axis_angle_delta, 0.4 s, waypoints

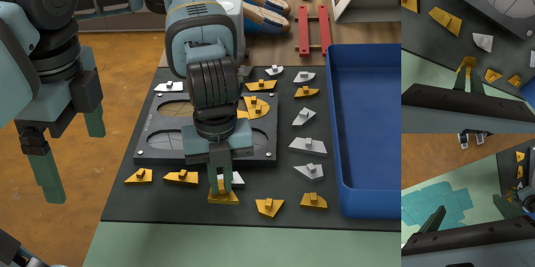R 424 -145 299, 0 0 -100, 0 100 0, 110. L 533 94 55, 0 0 -100, 94 33 0, 11. Base. Camera 715 -589 695, -23 77 -60, 97 23 -9

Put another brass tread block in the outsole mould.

right position: 0.0 0.0 0.0
left position: -0.7 7.2 2.6; rotation: -0.06 0.26 -0.96 0.4; gripper: 0.0
base: 0.0 0.0 0.0
